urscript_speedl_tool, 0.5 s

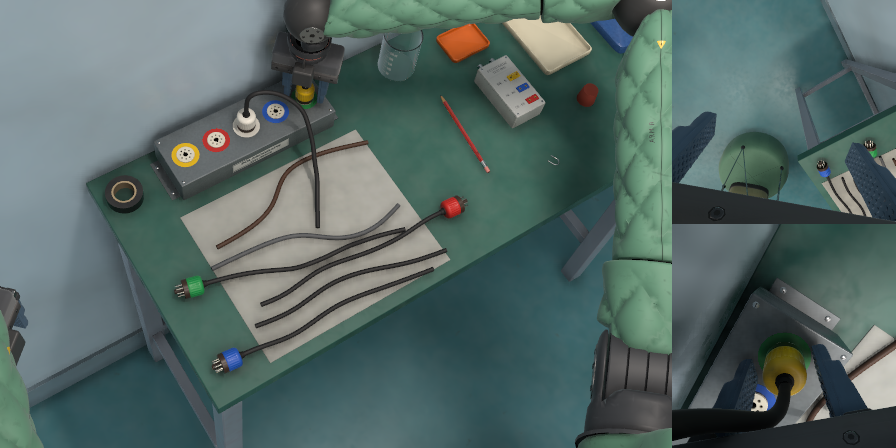R 63 1355 922, 0 100 0, 98 0 -21, 47. L -304 1105 342, 0 100 0, 22 0 98, 110. Camera 1424, 8 89 44, 100 -9 0

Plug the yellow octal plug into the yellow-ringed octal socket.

speedl(in_tool([-0.002, 0.000, -0.001, 0.01, -0.01, 0.00]), a=5) # right
rq_move(255) # right
speedl(in_tool([0.000, 0.000, 0.000, 0.00, 0.00, 0.00]), a=5) # left
rq_move(0) # left
